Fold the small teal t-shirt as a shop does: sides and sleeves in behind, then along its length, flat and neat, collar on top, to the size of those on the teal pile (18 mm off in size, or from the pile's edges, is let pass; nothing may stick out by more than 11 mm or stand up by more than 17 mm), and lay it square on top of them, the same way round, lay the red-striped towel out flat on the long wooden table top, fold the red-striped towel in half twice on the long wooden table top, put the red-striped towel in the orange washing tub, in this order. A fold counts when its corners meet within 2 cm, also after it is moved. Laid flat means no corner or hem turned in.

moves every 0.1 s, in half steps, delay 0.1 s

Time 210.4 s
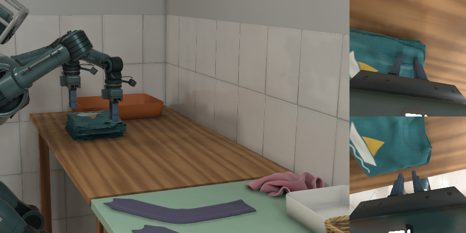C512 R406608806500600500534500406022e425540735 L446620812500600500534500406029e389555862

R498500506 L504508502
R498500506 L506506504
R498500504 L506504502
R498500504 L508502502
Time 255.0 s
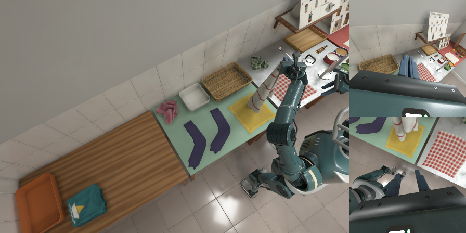C564 R693743395468594511540503592039e780722382 L631698424514537592599499485003e585674309

hold
hold
hold
hold
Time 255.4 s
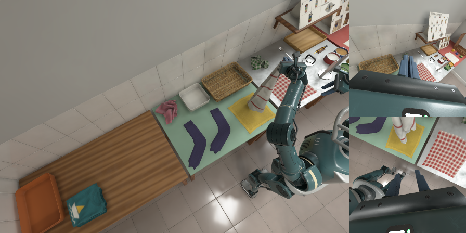C564 R693743395468594511540503592039e780722382 L631698424514537592599499485003e585674309

hold
hold
hold
hold
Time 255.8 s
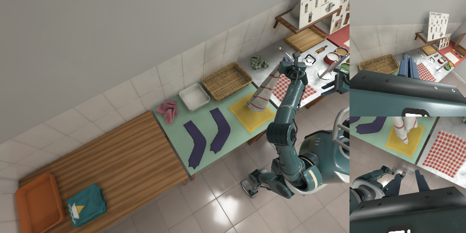C564 R693743395468594511540503592039e780722382 L631698424514537592599499485003e585674309

hold
hold
hold
hold
